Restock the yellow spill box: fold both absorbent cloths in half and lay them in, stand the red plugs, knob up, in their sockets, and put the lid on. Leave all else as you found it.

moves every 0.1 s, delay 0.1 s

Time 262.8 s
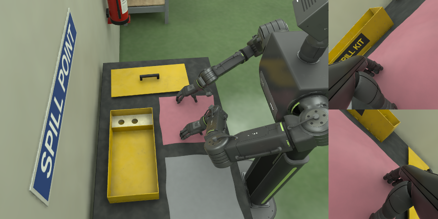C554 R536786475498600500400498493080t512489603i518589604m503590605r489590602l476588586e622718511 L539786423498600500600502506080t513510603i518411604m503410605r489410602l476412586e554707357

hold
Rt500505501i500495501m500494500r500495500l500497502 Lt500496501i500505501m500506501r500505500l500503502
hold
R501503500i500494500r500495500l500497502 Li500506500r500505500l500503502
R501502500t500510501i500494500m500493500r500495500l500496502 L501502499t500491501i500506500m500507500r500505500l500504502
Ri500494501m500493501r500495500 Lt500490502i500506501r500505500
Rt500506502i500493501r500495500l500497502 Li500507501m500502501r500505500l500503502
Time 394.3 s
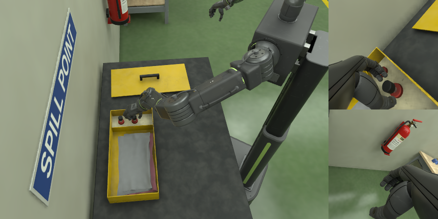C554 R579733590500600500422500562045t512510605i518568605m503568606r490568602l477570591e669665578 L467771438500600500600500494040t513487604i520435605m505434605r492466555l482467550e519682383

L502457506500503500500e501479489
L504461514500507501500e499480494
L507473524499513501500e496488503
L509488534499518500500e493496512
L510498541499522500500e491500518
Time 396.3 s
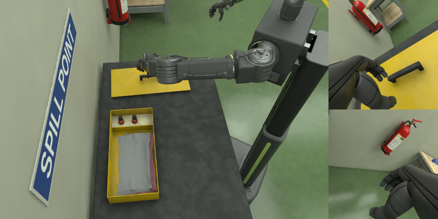C554 R579733590500600500422500562045t512510605i518568605m503568606r490568602l477570591e669665578 L480758502500600499535499406040t513487604i520435605m505434605r492466555l482467550e509672420

L509523533501518500500
L508524524501514500500
L506520515501509500500
L504512507501505501500
hold
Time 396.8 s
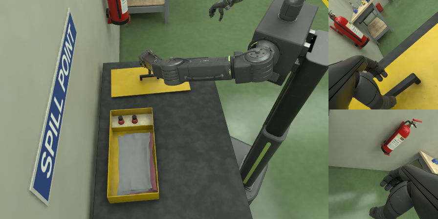C554 R579733590500600500422500562045t512510605i518568605m503568606r490568602l477570591e669665578 L483766514500600499514499401040t513487604i520435605m505434605r492466555l482467550e514687432

hold
L500499498500500500500
hold
hold
L501505498t500499500i500501500m500501500
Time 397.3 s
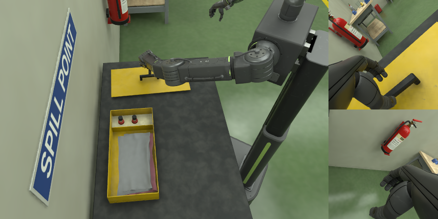C554 R579733590500600500422500562045t512510605i518568605m503568606r490568602l477570591e669665578 L483767515500600500513500401040t513487604i520435605m505434605r492466555l482467550e515688433

L502510498t500495500i500505500m500505500
L502517498501500500500
L502521499t500495500i500505500m500505500
L501521499t500496500i500505500m500505500
L501518499t500496500i500505500m500505500
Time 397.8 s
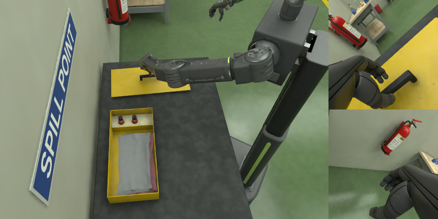C554 R579733590500600500422500562045t512510605i518568605m503568606r490568602l477570591e669665578 L483773515500600500513500401029t513482604i520440605m505440605r492466555l482467550e517692435

L501512499t500496500i500505500m500505500
L501506498t500496500i500505500m500505500
Lt500496500i500505500m500505500
Lt500496500i500505500m500505500
Lt500496500i500501500m500506500
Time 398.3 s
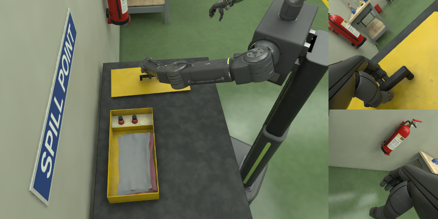C554 R579733590500600500422500562045t512510605i518568605m503568606r490568602l477570591e669665578 L483777515500600500513500401016t513476604i520448606m505447606r492466555l482467550e520697437

Lt500496500m500500499
Lt500497499i500503499m500503498
Lt501488496i499508497m500507496r500500498l500500498
Lt501481493i498512496m500512495
Lt502480492i498513496m499513495r500500497l501500498
L501497498m499512495l501500498
L501495497t502480492r500500498
